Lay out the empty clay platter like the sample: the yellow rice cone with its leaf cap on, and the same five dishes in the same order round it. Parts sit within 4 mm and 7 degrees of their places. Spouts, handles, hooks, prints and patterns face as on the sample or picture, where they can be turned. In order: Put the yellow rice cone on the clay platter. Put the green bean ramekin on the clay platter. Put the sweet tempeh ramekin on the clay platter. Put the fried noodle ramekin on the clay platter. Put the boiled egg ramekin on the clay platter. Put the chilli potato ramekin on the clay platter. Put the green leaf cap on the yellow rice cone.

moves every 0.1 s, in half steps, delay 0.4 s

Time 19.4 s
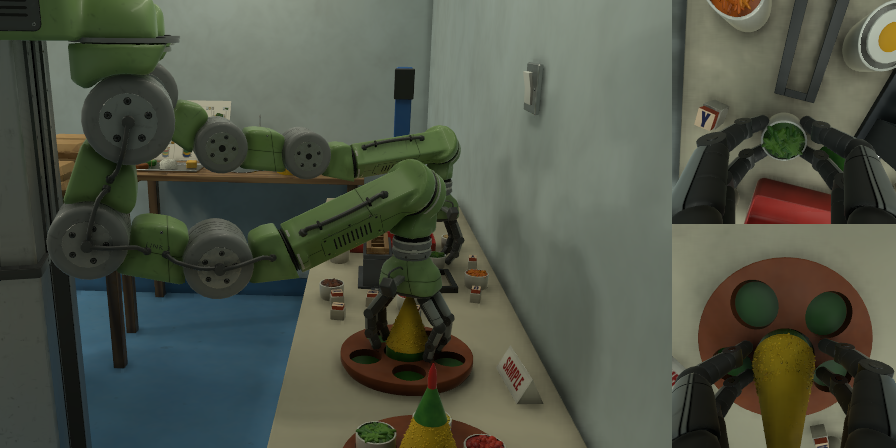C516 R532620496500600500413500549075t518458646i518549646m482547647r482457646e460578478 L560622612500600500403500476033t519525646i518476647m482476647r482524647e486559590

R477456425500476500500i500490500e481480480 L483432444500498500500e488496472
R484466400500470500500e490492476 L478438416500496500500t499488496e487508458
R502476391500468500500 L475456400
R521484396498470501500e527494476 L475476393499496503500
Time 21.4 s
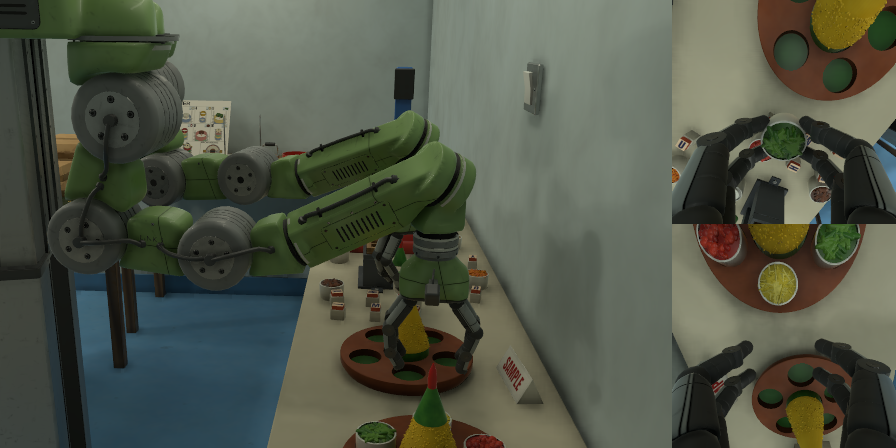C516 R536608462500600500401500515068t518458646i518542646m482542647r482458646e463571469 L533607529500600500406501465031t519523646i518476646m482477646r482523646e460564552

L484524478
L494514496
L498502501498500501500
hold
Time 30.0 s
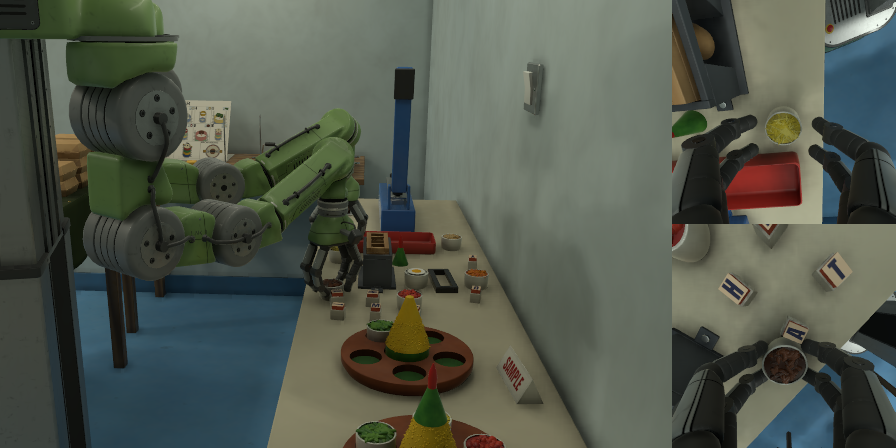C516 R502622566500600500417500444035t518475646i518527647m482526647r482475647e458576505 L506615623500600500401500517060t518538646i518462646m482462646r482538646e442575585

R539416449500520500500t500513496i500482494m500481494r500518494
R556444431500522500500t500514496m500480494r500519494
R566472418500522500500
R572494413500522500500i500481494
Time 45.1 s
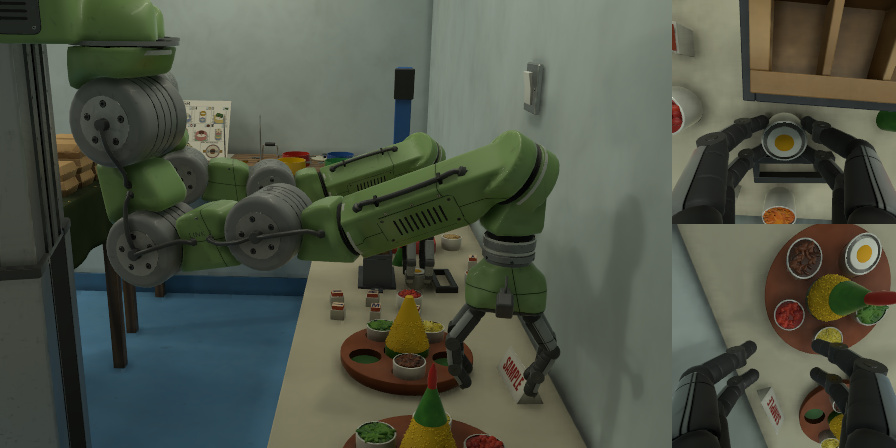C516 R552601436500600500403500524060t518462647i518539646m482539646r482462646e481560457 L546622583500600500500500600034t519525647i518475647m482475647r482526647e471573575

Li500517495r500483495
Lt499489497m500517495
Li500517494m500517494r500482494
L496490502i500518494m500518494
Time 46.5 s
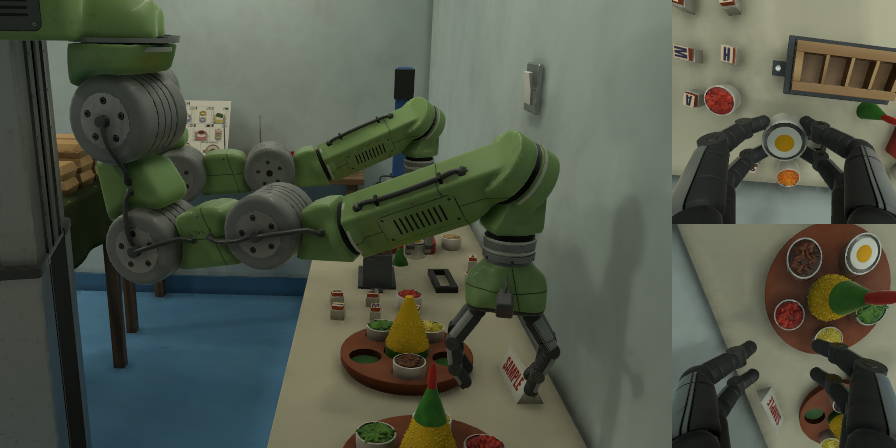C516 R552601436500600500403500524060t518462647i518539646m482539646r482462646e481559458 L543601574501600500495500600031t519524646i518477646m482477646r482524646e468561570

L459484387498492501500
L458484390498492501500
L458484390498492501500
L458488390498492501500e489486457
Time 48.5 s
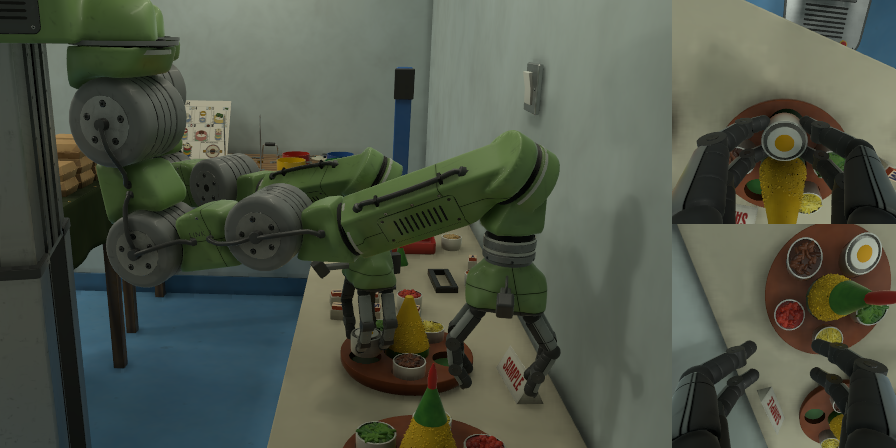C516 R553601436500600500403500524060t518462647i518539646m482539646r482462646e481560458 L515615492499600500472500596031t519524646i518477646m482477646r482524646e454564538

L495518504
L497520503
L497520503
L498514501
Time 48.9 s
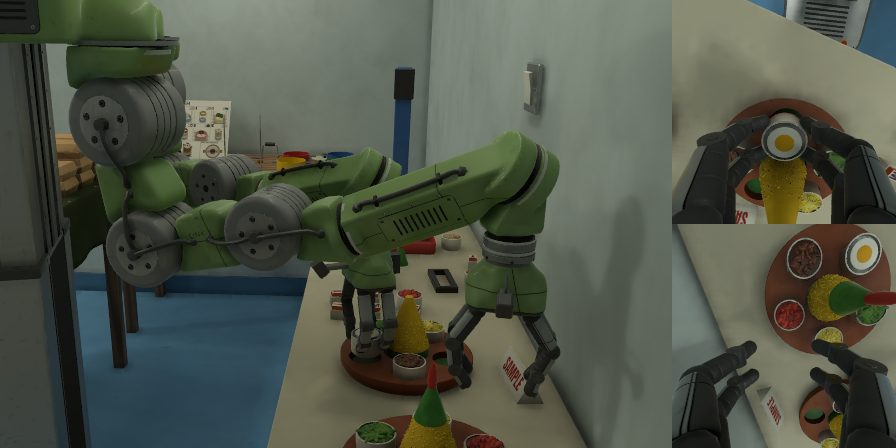C516 R552601436500600500403500524060t518462647i518539646m482539646r482462646e481560458 L515616492500600500472500596031t519524646i518477646m482477646r482524646e454565538

L498506501
hold
hold
hold
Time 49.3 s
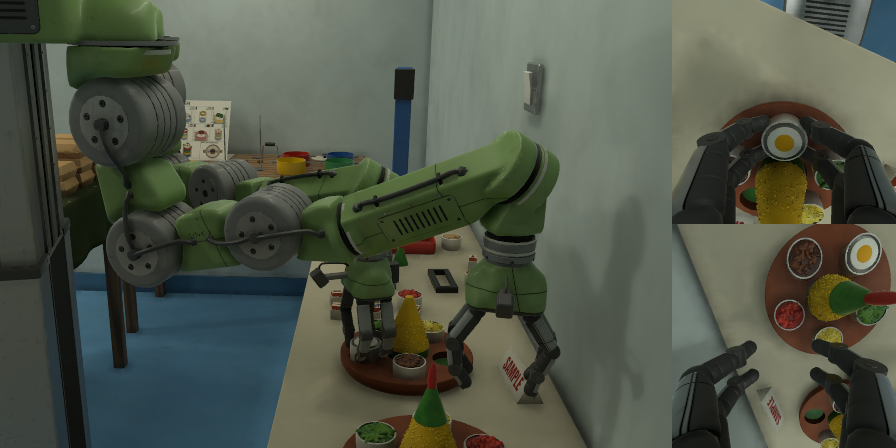C516 R552601436500600500403500524060t518462647i518539646m482539646r482462646e481560458 L515620492500600500472500596031t519524646i518477646m482477646r482524646e454567538

hold
Lt500494498i500510497m500509497r500490497
L496500502t500501500i500501500m500501500r500499500
L496498502i500499500m500499500r500501500
Lt500501500i500498500m500499500r500501500
L498496501t500502500i500498500m500498500r500502500
L498494501t500503500i500497500m500497500r500502500
L499482503t500507500i500492500m500491500r500507500
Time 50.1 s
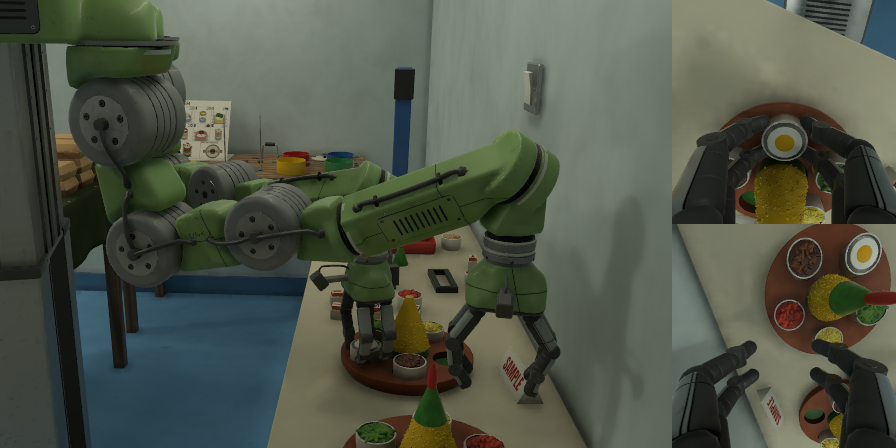C516 R552601436500600500403500524060t518462647i518539646m482539646r482462646e481560458 L515620492500600500472500596034t519526646i518475646m482476646r482526646e454567538

R497498503e502498499 L499468507t499506500i500493500m500493500e504492500
R498496516 L500442522500504500500t499503500
R502494536 L504422540500506500500
R506496567 L509422568500506500500
R511500593 L512440590500506500500
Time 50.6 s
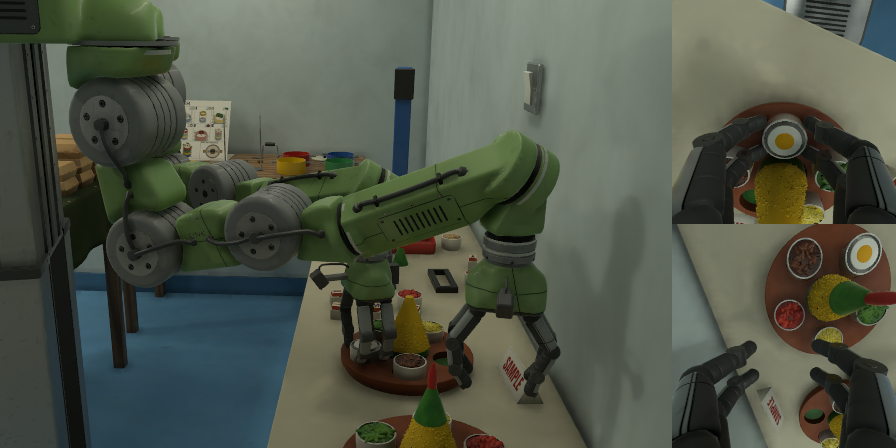C516 R553601436500600500403500524060t518462647i518539646m482539646r482462646e481559458 L515618492500600500472500596045t519531646i518470646m482470646r482530646e454566538

R511506610 L514462607500506500500
R513508614502500499500e507506543 L514476611501506502500
R513510614 L515484613503506501500
R512508612e508502525 L517486612502506499500e501504543
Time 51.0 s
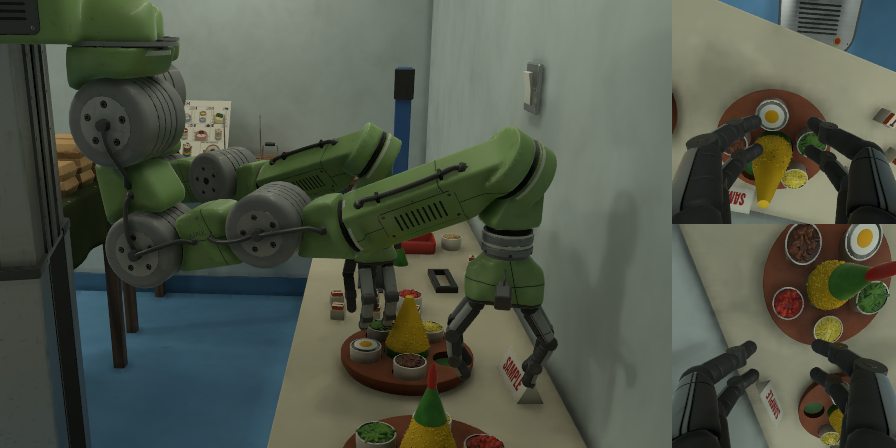C516 R554600445500600499403500524060t518462647i518539646m482539646r482462646e481560463 L517604502500600500476500597050t518533646i518467646m482467646r482533646e453560544

R510510613e506500524 L517490612502508499500e503508542
R508508614 L517486612500508500500e506502541
R500508615e509502527 L515486613501506502500e508498540
R493508613 L515486613503506501500
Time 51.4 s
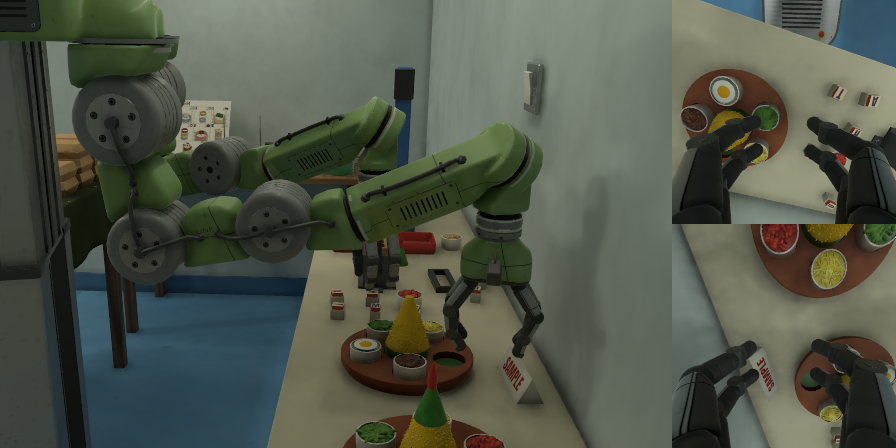C516 R557603469500600500403500524060t518462647i518539646m482539646r482462646e483561472 L520599525500600499480501598050t518533646i518467646m482467646r482533646e452559554

R484508613 L515486613502508499500
R477510611 L515488613502508499500
R468510609 L516488610502506499500
R462510607 L518490610502506499500
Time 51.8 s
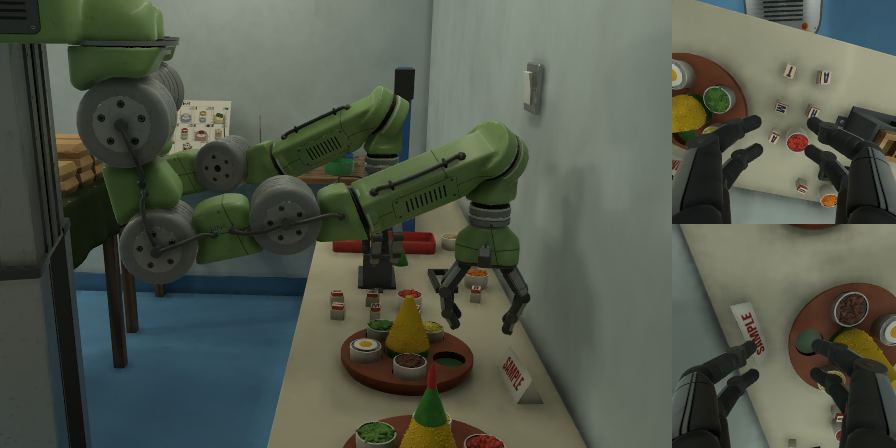C516 R558605492500600500403500524060t518462647i518539646m482539646r482462646e484561481 L524596548500600499485501599050t518533646i518467646m482467646r482533646e453559562

R460510606 L522494610502506499500
R459508604 L526500608500506500500
R457512605 L532508608502506499500e538492545
R459512604e496506528 L535514605502506499500e539486547
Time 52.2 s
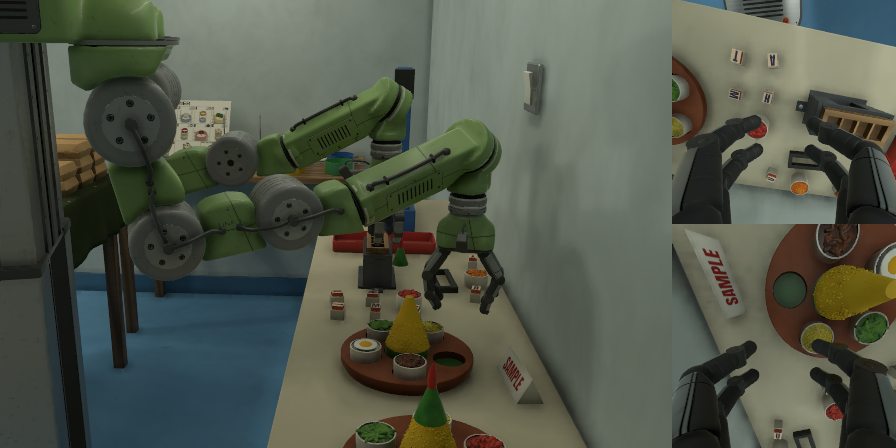C516 R553607515500600500403500524060t518462647i518539646m482539646r482462646e482564491 L528594571500600500490500600050t518533646i518467646m482467646r482533646e456558571

R462516596e496498526 L540522600502506499500e543492547
R466520584 L545528596501506497500
R476522556 L543536586503506497500
R486518530 L537536573503504497500
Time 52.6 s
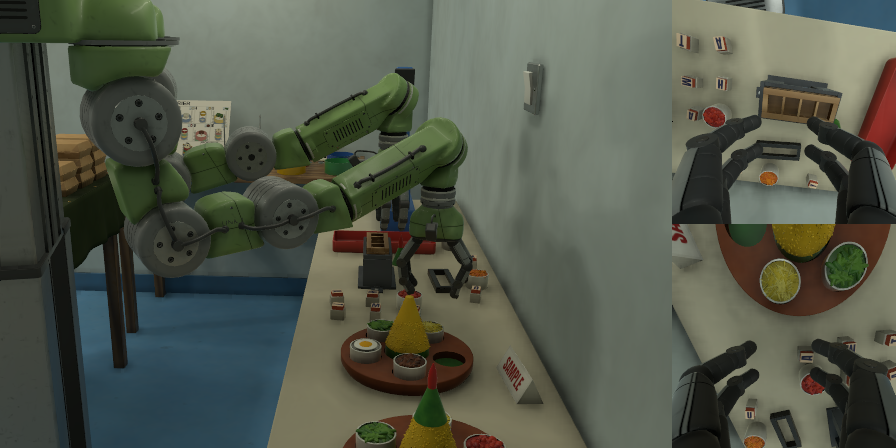C516 R545610537500600500403500524060t518462647i518539646m482539646r482462646e480566500 L534595594499600499495501600050t518533646i518467646m482467646r482533646e463556580

R492512508 L526534546
R497502499 L513524521
L503514503
L499504498
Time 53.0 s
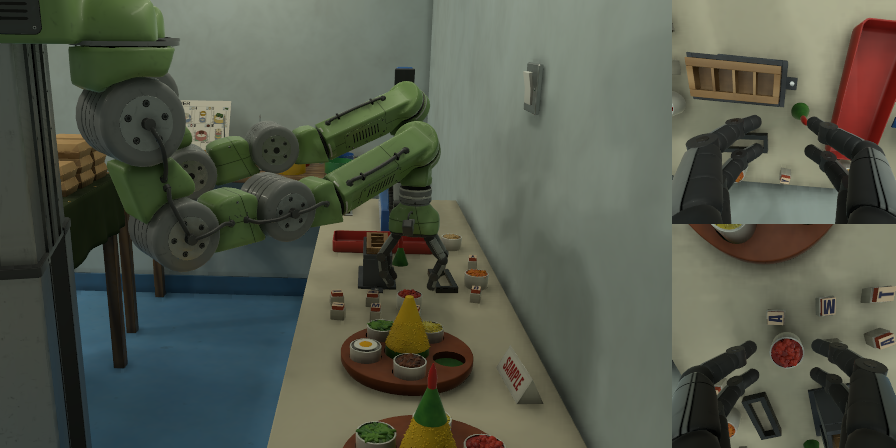C516 R539614552500600499403500524060t518462647i518539646m482539646r482462646e479567506 L542602614499600499499501600050t518533646i518467646m482467646r482533646e473557590

hold
hold
hold
L498498496500502500500
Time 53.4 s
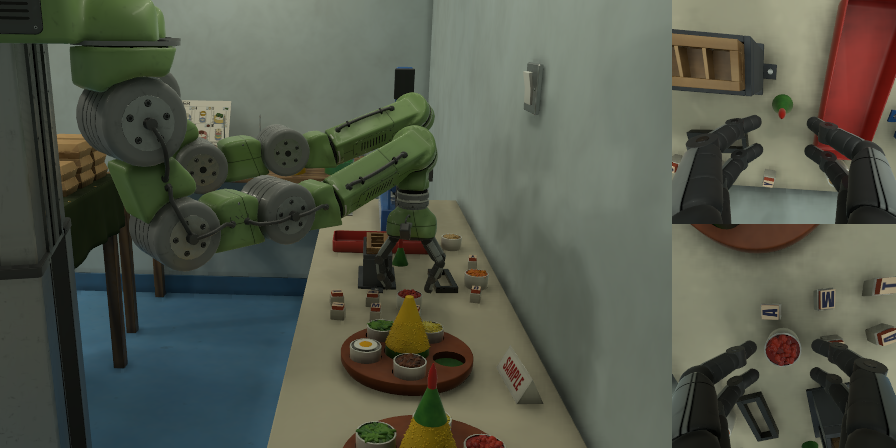C516 R539615553500600500403500524060t518462647i518539646m482539646r482462646e478567506 L545606619500600500499500600050t518533646i518467646m482467646r482533646e474559592

R498500494
R499500492
hold
hold
hold
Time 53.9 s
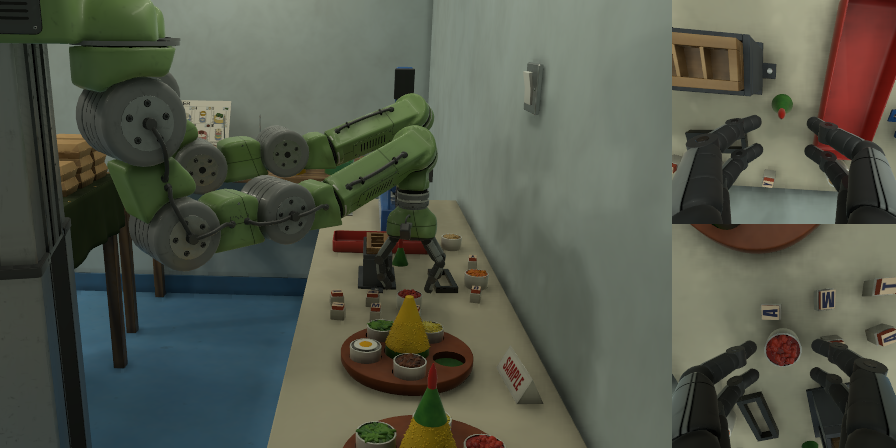C516 R539615553500600500403500524060t518462647i518539646m482539646r482462646e478567506 L545606619500600500500500600050t518533646i518467646m482467646r482533646e474559592

R499510498t500504500i500496500m500496500r500504500
R500522496t500505500i500495500m500495500r500505500
R500530496t500505500i500495500m500495500
R498528496t500505500i500495500m500495500r500505500
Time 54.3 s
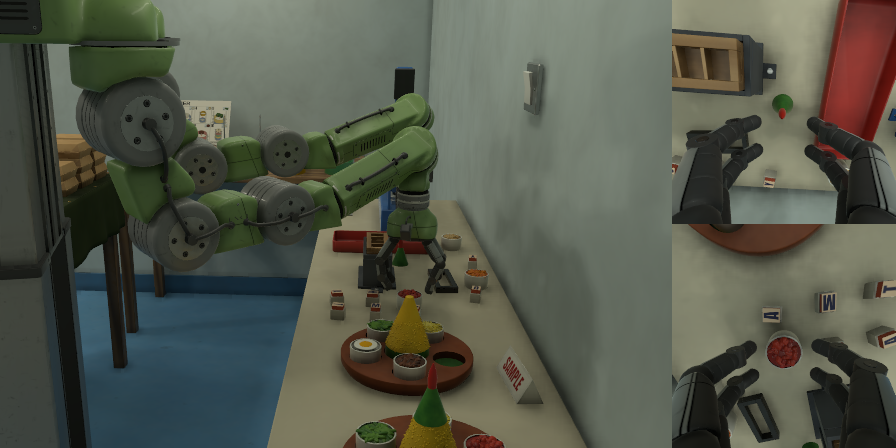C516 R539615552500600500403500524060t518462647i518539646m482539646r482462646e478567506 L545606619500600500500500600050t518533646i518467646m482467646r482533646e474559592

R497520499t500505500i500495500m500495500r500505500
R497512499t500505500i500496500m500496500
Rt500505500i500495500m500496500r500504500
Rt500505500i500496500m500496500r500504500
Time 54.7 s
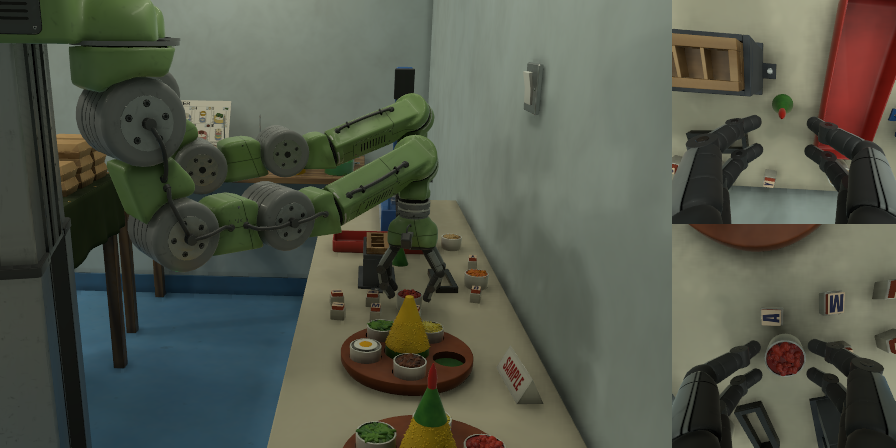C516 R539621552500600500403500524049t518468647i518533646m482533646r482467646e478570505 L545606619500600500500500600050t518533646i518467646m482467646r482533646e474559592

Rt500505500i500496500m500496500r500504500
Rt500505500i500496500m500496500r500504500
R499496498t501500500i500496500m500501500r500504500
R498482496500498500500i500501500m500501500r500504500
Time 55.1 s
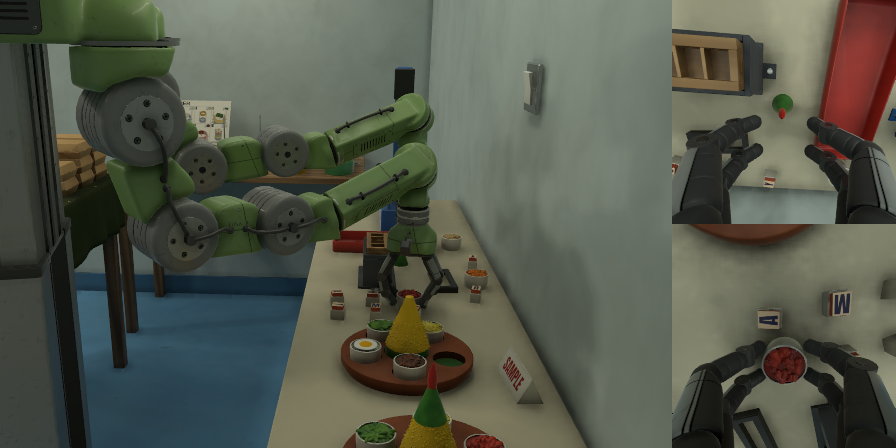C516 R539622552500600500403500524037t518474647i518528646m482529646r482472646e478571505 L545606619500600500500500600050t518533646i518467646m482467646r482533646e474559592

R500464494500492500500t500499499i500501500r500504500
R502440484500480500500t499507498i500493498m500492498r500506498
R507424469500470500500t499511497i500485496m500485496r500512496
R513426449500464500500t500515495i500478493m500479493r500519493
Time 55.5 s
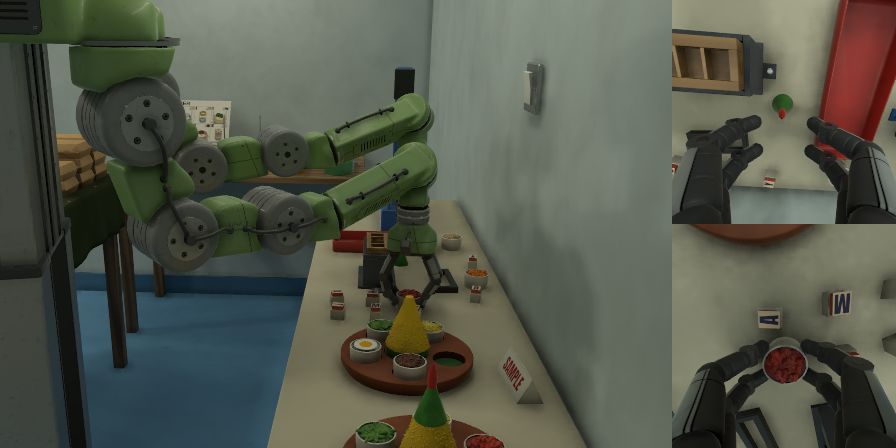C516 R539621552500600500403500523034t519476647i518526647m482528646r482475646e478571505 L545606619500600500500500600050t518533646i518467646m482467646r482533646e474559592

R518444430500462500500m500480494
R522466417500462500500
R524480412498462501500
R524492412498462501500
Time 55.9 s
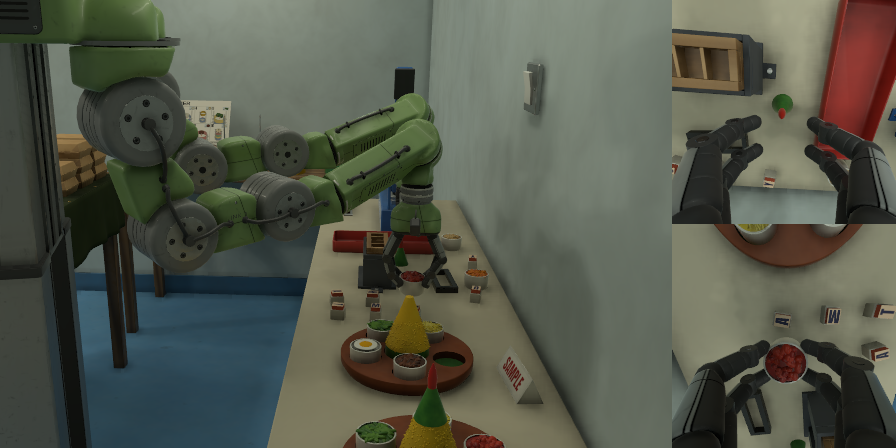C516 R541608546501600500400501505031t519478646i518525646m482526646r482478646e479563503 L545606619500600500500500600050t518533646i518467646m482467646r482533646e474559592

R525496414498460501500
R522500413500460500500
R519498412500462500500
R512498410500462500500e502498464
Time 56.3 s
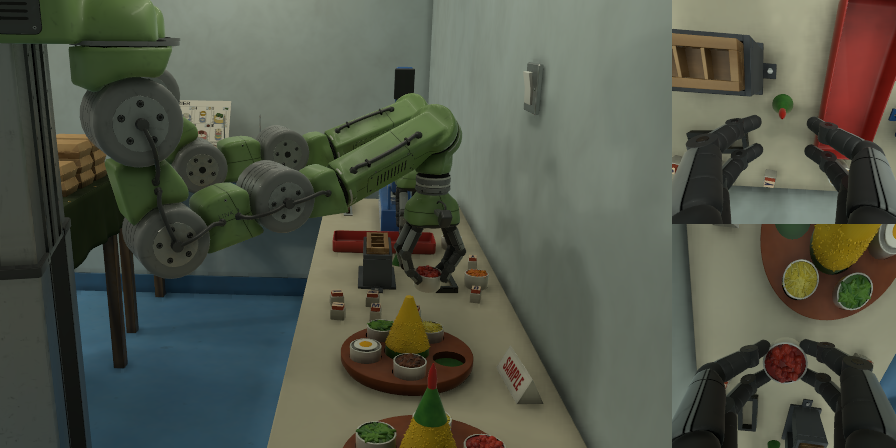C516 R546603529500600500403500477031t519478646i518525646m482525646r482478646e479559495 L545606619500600500500500600050t518533646i518467646m482467646r482533646e474559592

R507498408497462499500e499506466
R496504406497462499500e492518464 Le504498500
R484510411500462500500
R481532428500464500500
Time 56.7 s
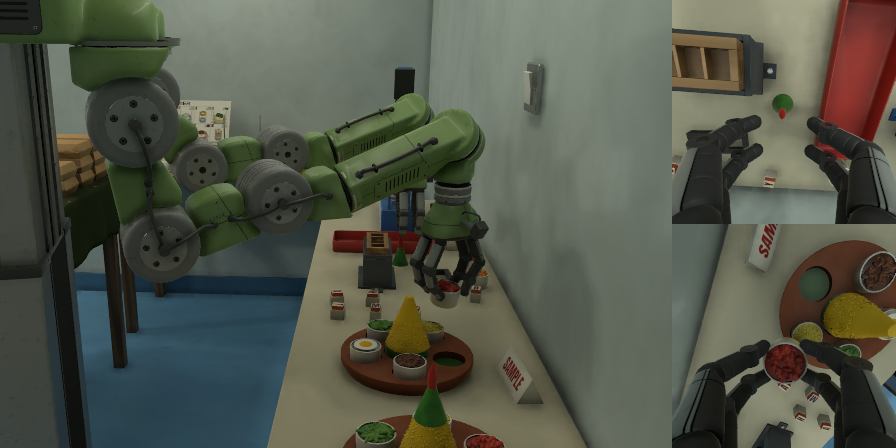C516 R551603511500600501413500451031t519478646i518525646m482525646r482478646e479557487 L545606619500600500500500600050t518533646i518467646m482467646r482533646e474559592

R484552450498468501500
R490552476498480501500
R497536493500490500500
R499518498
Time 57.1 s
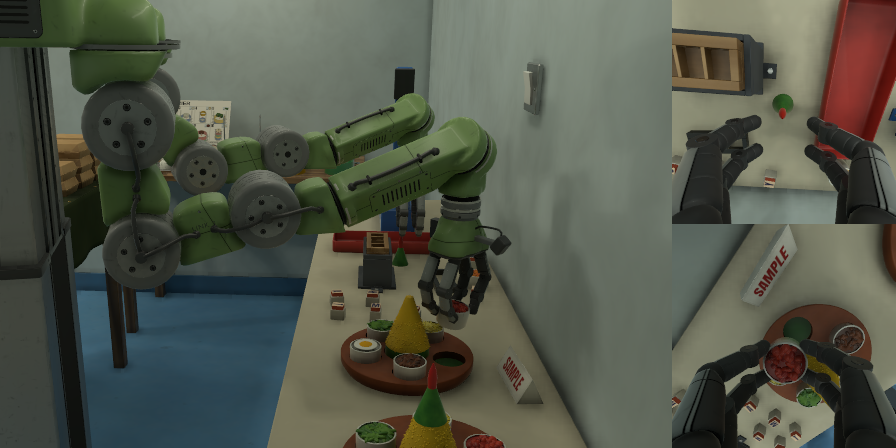C516 R549606493500600501429501430030t519478646i518525646m482525646r482478646e475561479 L545606618500600500500500600050t518533646i518467646m482467646r482533646e474559592

hold
R497498499
hold
hold
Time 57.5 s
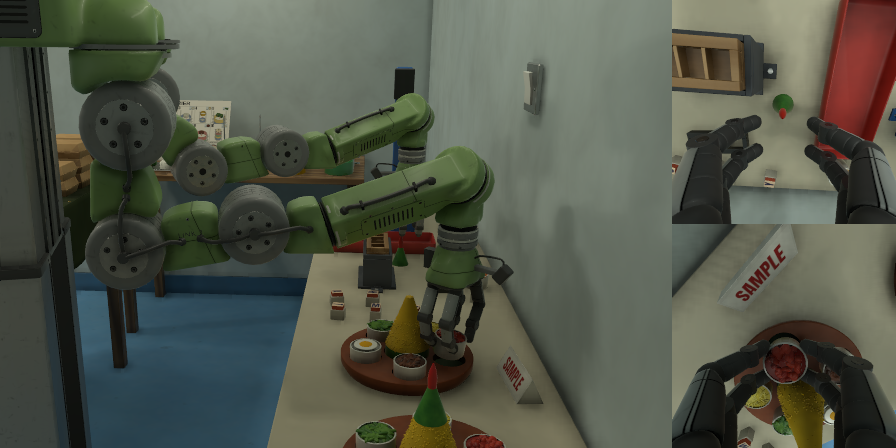C516 R548615490500600500436500423030t519478646i518525646m482525646r482478646e473565478 L545606619500600500500500600050t518533646i518467646m482467646r482533646e474559592

hold
R498500501
hold
R496498502
hold
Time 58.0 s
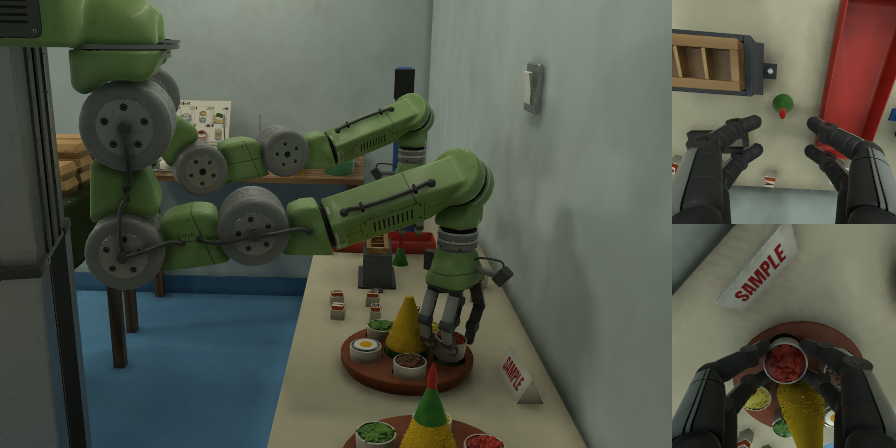C516 R548615490500600500436500423030t519478646i518525646m482525646r482478646e473566478 L545606619500600500500500600050t518533646i518467646m482467646r482533646e474559592

hold
hold
R497498499498500490500 Lt500496500i500504500m500504500r500496500
R496500500495500483500
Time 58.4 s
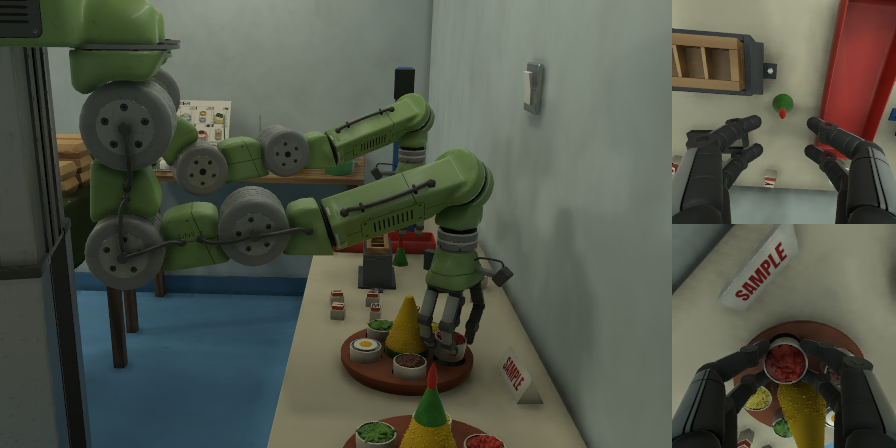C516 R548615491500600500436500423030t519478646i518525646m482525646r482478646e473566478 L545606619500600500500500600050t518533646i518467646m482467646r482533646e474559592

R494504500494500481500 Lt500496500i500504500m500505500r500496500
R494506502496500484500 Lt500496500i500504500m500504500r500496500
R496514502 Lt500496500i500504500m500504500r500496500
R500518500 Lt500496500i500504500m500504500r500496500
R499518498 Lt500499500i500502500m500502500r500498500
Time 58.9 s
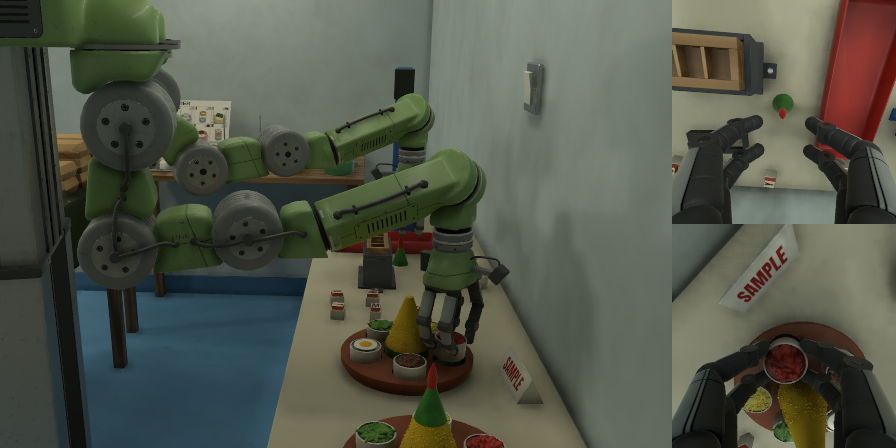C516 R548615490508600498436503423030t519478646i518525646m482525646r482478646e468569478 L545606619500600500500500600043t518529646i518470646m482470646r482530646e474559592

R499512498 Lt500495499i500508498m500509498r500492498
Re504534500 Lt500501500i500501500m500501500r500499500
R497500499 Lt500495499i500507498m500507498r500493498
Re504524500 Lt500501501i500498501m500497501r500502501
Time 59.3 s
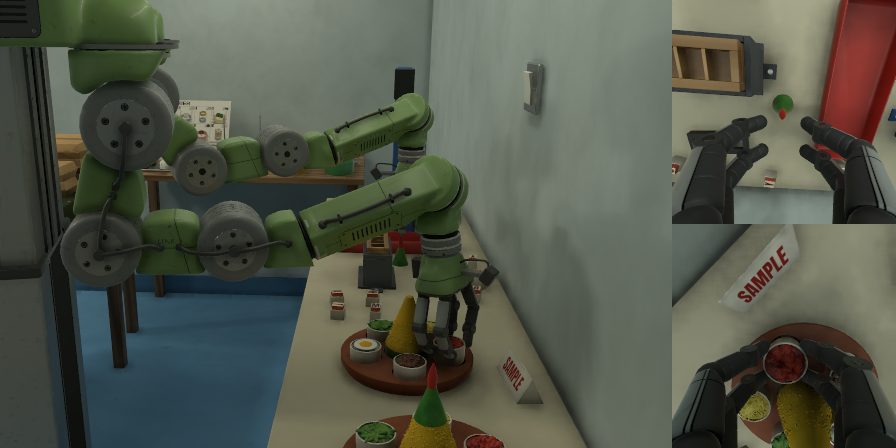C516 R548618491512599497436505423030t519478646i518525646m482525646r482478646e466572478 L545606619500600500500500600034t518525646i518474646m482475646r482526646e474559592

Lt500501501
hold
hold
hold
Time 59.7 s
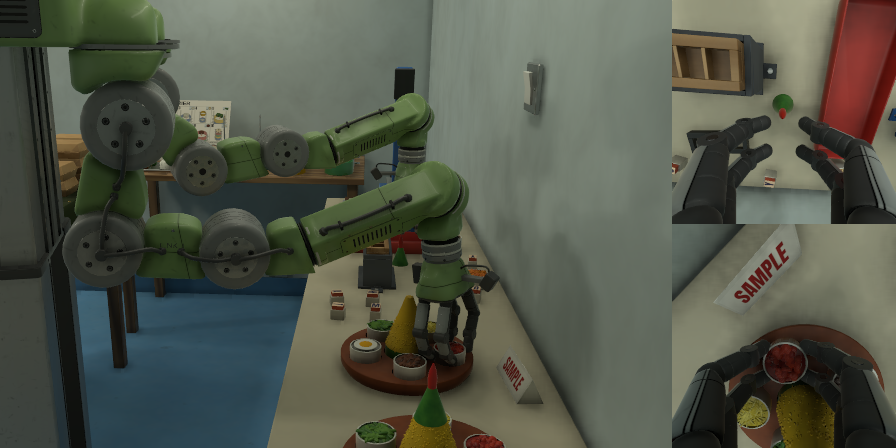C516 R548619491513599497437506423030t519478646i518525646m482525646r482478646e466575478 L545606619500600500500500600026t518522645i518479645m482480645r482521645e474559592

hold
L498498496
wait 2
L497498499
hold
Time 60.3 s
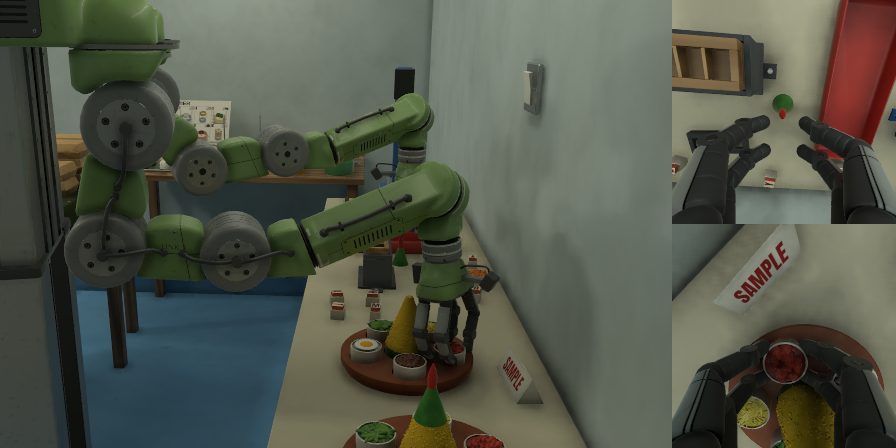C516 R548619491512599497436505423030t519478646i518525646m482525646r482478646e466575478 L545606619500600500500500600031t518524647i518476646m482477646r482524646e474559592

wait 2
Rt500507498i500490497m500491498r500509498 L499508498t500495500i500504500m500504500r500496500
Rt500499500i500499500m500499500r500501500 L499520498
Ri500501500m500501500r500499500 L499528498t500495500i500504500m500504500r500496500
Rt500499500i500502500m500502500r500499500 L499528498t500495500i500504500m500504500r500496500
R499498498502500504500t500499500i500502500m500503500r500499500 L499524498t500495500i500504500m500504500r500496500
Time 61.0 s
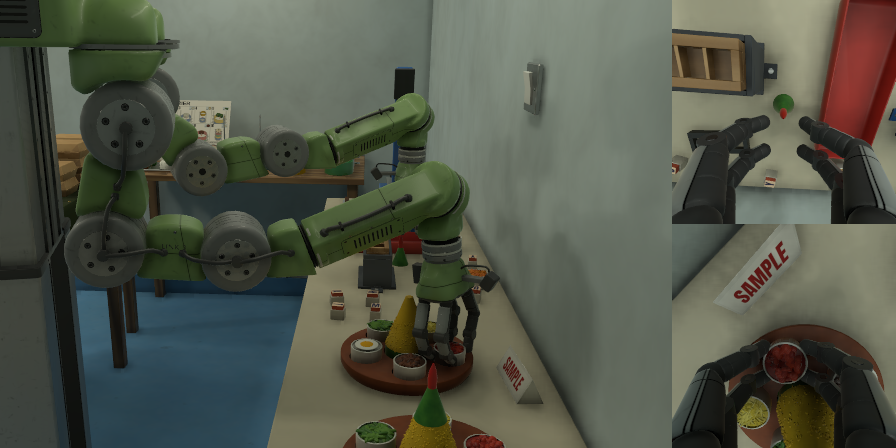C516 R548619491512599497436505423031t519478646i518525646m482525646r482478646e466575478 L545607618500600500500500600030t518523647i518477646m482477646r482523646e474559591

R499494498504500509500t500498500i500502500r500498500 L497520499t500495500i500504500m500504500r500496500
R499488498504500516500t500491500i500507500m500508501r500492500 L497516499t500495500i500504500m500504500r500496500
R500486500503500518500t499492500i500506500r500492500 L497510499t500495500i500504500m500504500r500496500
R500490500504500514500i500503500m500504501 Lt500495500i500504500m500504500r500496500
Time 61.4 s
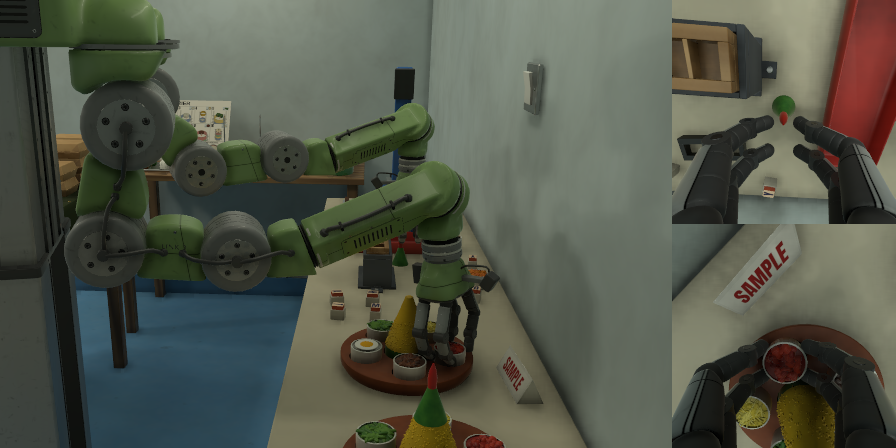C516 R548619491511599497436505423036t519475646i518528646m482527646r482475646e467575478 L546613618500600500500500600017t518515647i518482646m482482646r482518646e474562591

Ri500501500 Lt500497500i500501500m500504500r500496500
Rm500499500 Lt500501500i500499500m500504500r500496500
Lm500504501r500496501
R497496497 L497496499m500505500r500496500
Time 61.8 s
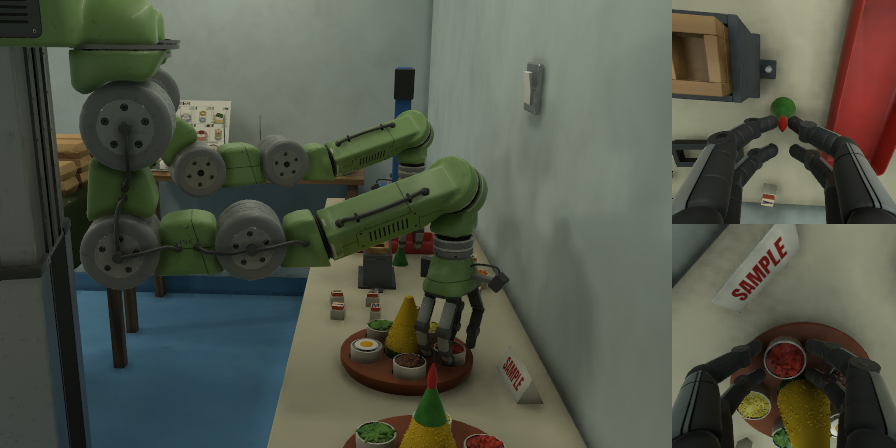C516 R548617491500600500436500423049t518467646i518533646m482534647r482468646e473570478 L546615618500600500500500600008t518510647i518486647m482487646r482513646e474564591

R499486492 L499482498m500505500r500495500
R500472480 L500464494t500497499i500503499m500503499r500497499
R501456452 L502440473t500493498i500508498m500507497r500493497
R501448424e512484476 L505428446t500495500i500505500m500503500r500497500
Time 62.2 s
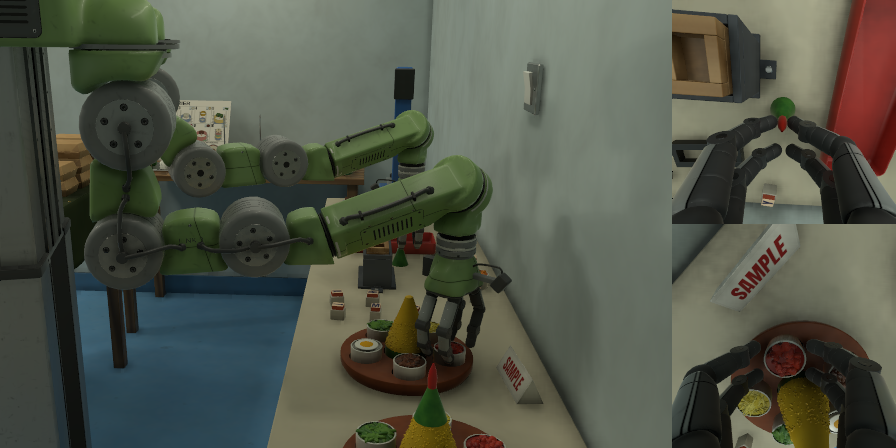C516 R548617491500600500436500423050t518467646i518533646m482533647r482467646e473570478 L546615618500600500500500600010t518511647i518485647m482492647r482509647e474564591

R502446406e515486470 L509436418t500498499i500504499m500505498r500495498e510472483
R503450399e512494482 L513456401t500495497i500508496m500509496r500491496e509472455
R504452396e513498479 L511472391i500509496e505474450
R505454398e517500478 L508476388t500493498i500509497m500510496r500490496e503478449
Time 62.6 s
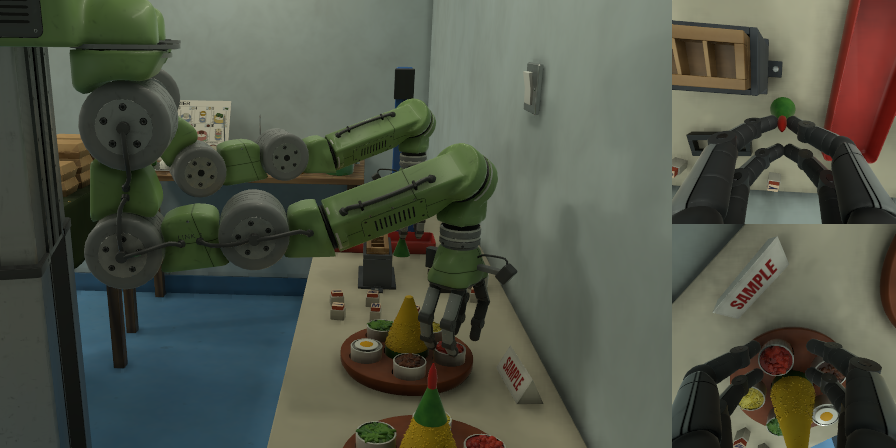C516 R548609482500600500436500423050t518467646i518533646m482533647r482467646e474566475 L547605613500600500500500600007t518509647i518486647m482494647r482507647e474558589

R506456404 L500480387t500494498
R503458414 L495478389
R500470437 L489480390
R498482464 L484480390
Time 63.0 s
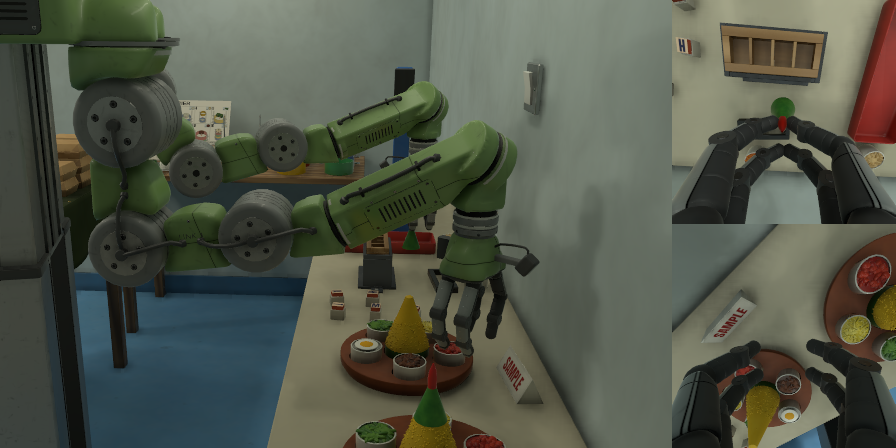C516 R550600461500600500436501423050t518467646i518533646m482533647r482467646e477564468 L549598591500600500500500600006t518509646i518487646m482494647r482506646e475553579

R498490486 L482478390e495494452
L481480393e495498452
L479480394
L479478394e498486453
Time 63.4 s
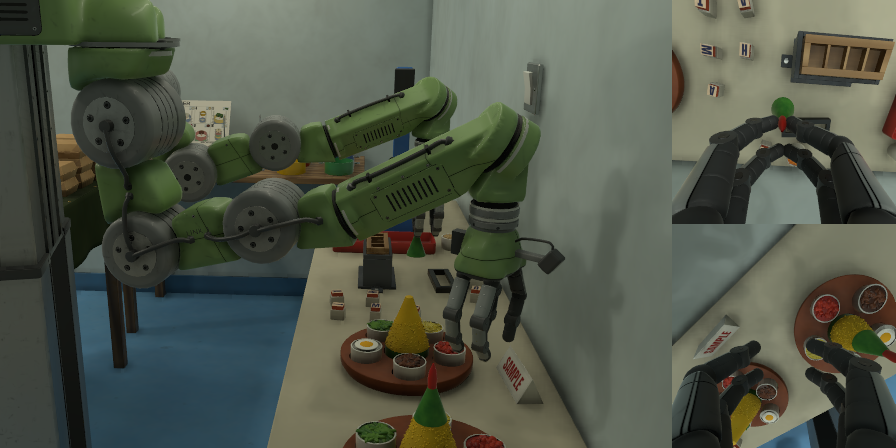C516 R550593447500600501436501423050t518467646i518533646m482533647r482467646e480558462 L548593568500600501500499600005t518508647i518487646m482495647r482506647e473550568

L479480392e501490452
L480480389e503486451
L480478391e503480449
L479480392e506486448
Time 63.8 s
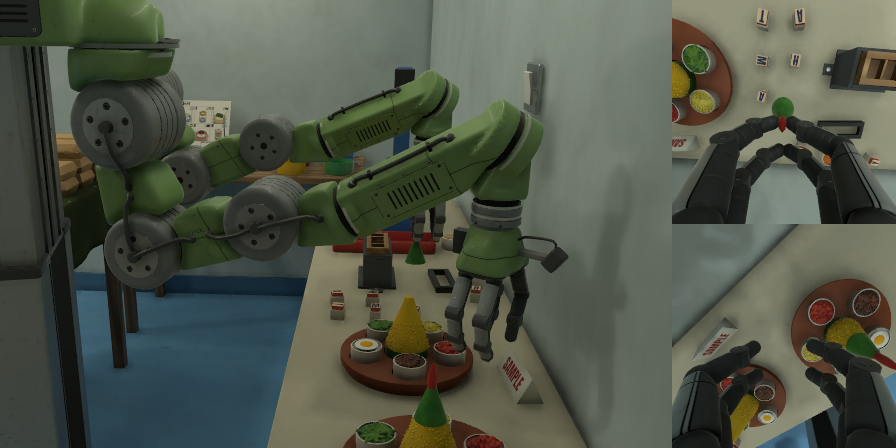C516 R551593446500600500436500423050t518467646i518533646m482533647r482467646e480558462 L544589545500600501500499600005t518508647i518487646m482495647r482506647e471549558

L479480394e506486448
L479482394e507480445
R498496501 L482482399e508480447
L482488410e510492450
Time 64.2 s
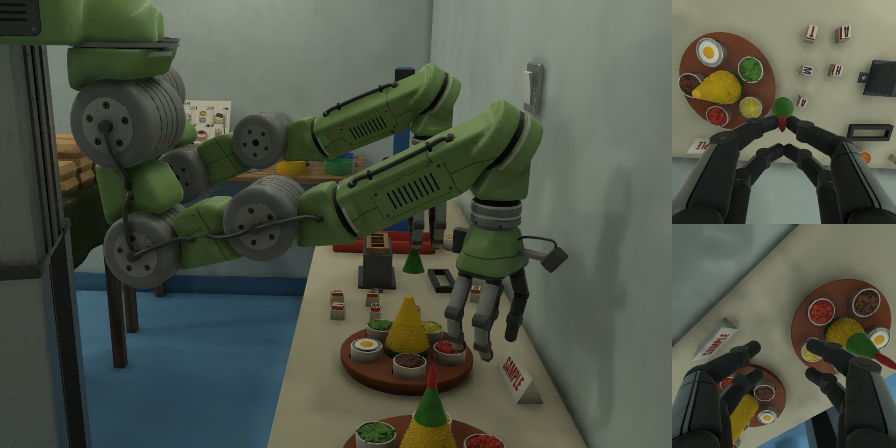C516 R551593446500600500436500423050t518467646i518533646m482533647r482467646e480558462 L541585522500600501500499600005t518508647i518487646m482495647r482506647e471546547

L486498436e507502465
Re492480501 L492504464e506508478
L495504487e503506492
Re492480501
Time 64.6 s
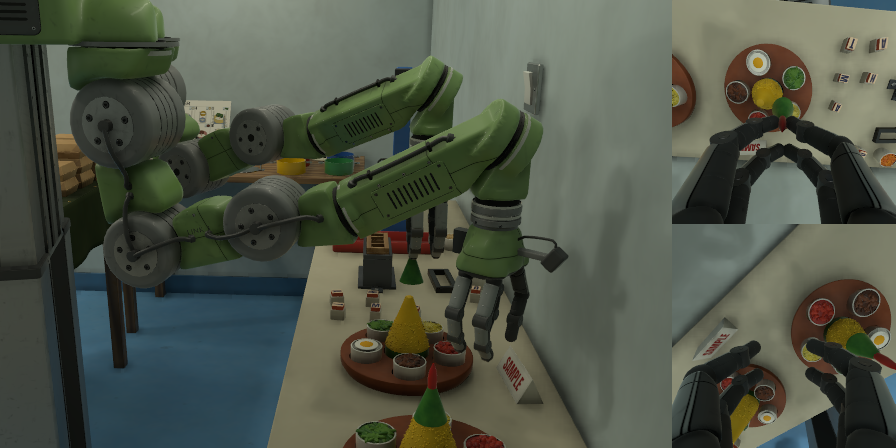C516 R551593446500600500436500423050t518467646i518533646m482533647r482467646e480558462 L537583501500600501500499600005t518508647i518487646m482495647r482506647e472542536

Re492480501
Re492480501
Re492480501
Re492480501
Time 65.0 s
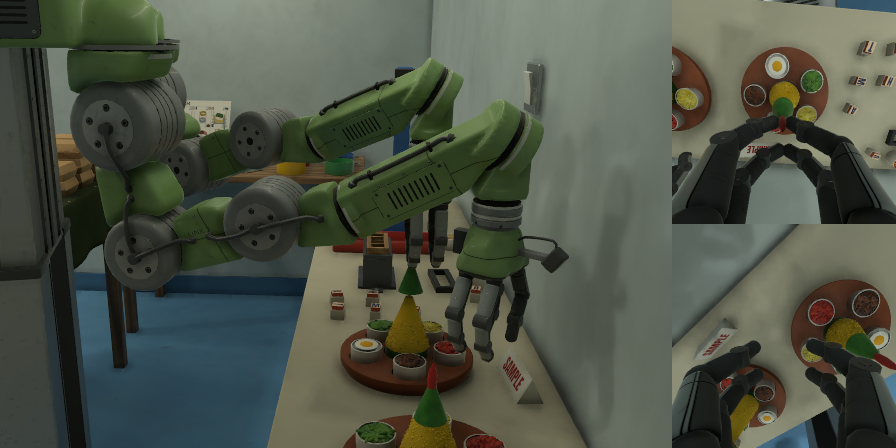C516 R551593446500600500436500423050t518467646i518533646m482533647r482467646e480558462 L537583496500600500500500600005t518508647i518487646m482495647r482506647e473543533

Re492480501 L497500503
Re492480501 L498500505
Re492480501
Re492480501
Re492480501
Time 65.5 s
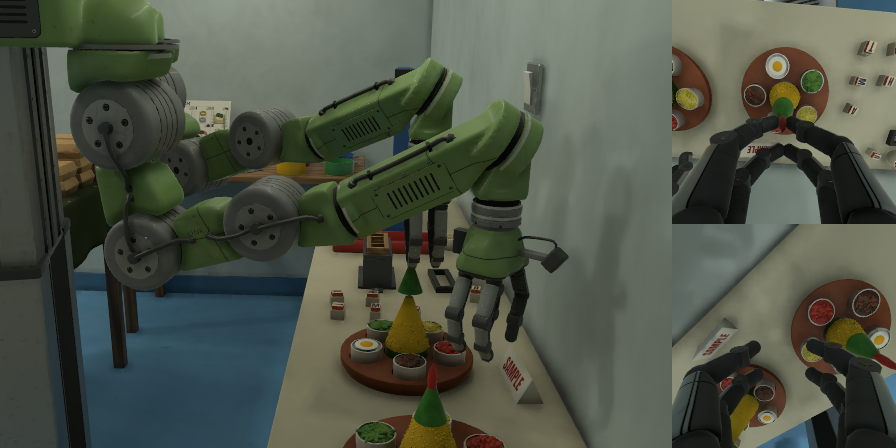C516 R551593446500600500436500423050t518467646i518533646m482533647r482467646e480558462 L537583496500600500500500600005t518508647i518487646m482495647r482506647e473543534

Re492480501
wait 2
L495508504
L496520506
L496534506
L497538503
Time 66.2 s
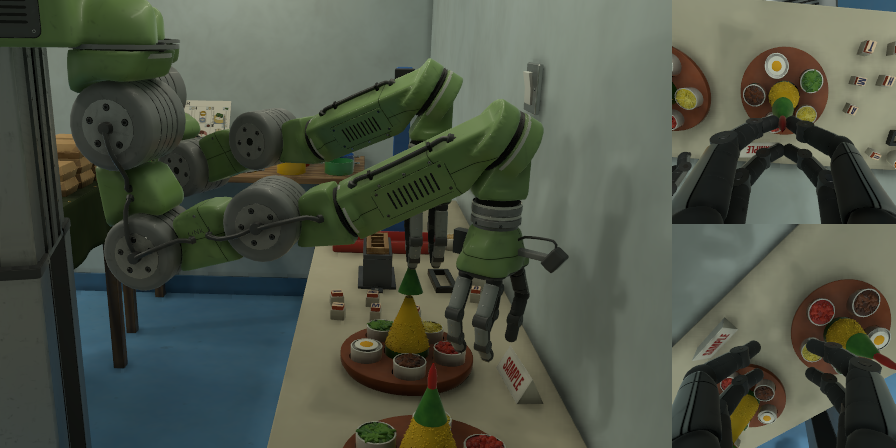C516 R551593446500600500436500423050t518467646i518533646m482533647r482467646e480558462 L537584496500600500500500600005t518508647i518487646m482495647r482506647e473543534

L496536502
L498528501
L498520501
L496510502
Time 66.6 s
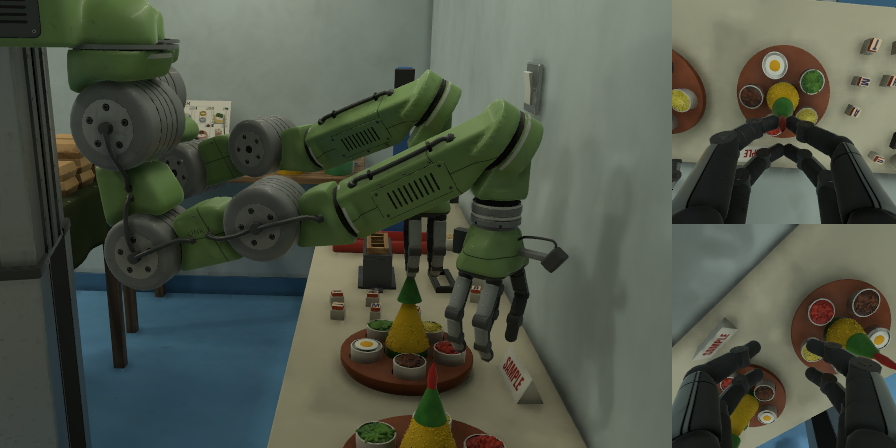C516 R551593446500600500436500423050t518467646i518533646m482533647r482467646e480558462 L537590497500600500500500600005t518508647i518487646m482495647r482506647e472548534

hold
L496502502
hold
hold
